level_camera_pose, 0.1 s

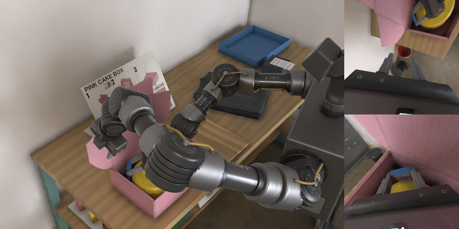R -149 1099 999, -81 59 1, 1 -1 100, 49. L -205 853 851, -27 91 33, 67 42 -61, 44. Base. Camera 1188, 0 64 77, 100 -1 0
R463775500419559501501499600049 L449713463473591533567542439044 B500500500

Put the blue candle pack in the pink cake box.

R463775500419559501501500600064
